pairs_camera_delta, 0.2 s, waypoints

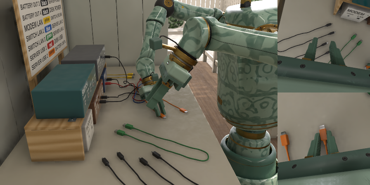R 90 83 1061, 31 94 -15, -87 21 -44, 16. L 33 21 680, -55 77 31, -1 -38 93, 30. Base. Camera 1324, -2 -92 -39

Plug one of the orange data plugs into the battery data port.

R: position x=+2 y=-4 z=-1 rotation rx=+0.4 ry=+0.0 rz=-0.4 grip=-16 | L: position x=+0 y=+0 z=+0 | base forward=+0 left=+0 turn_left=+0.0
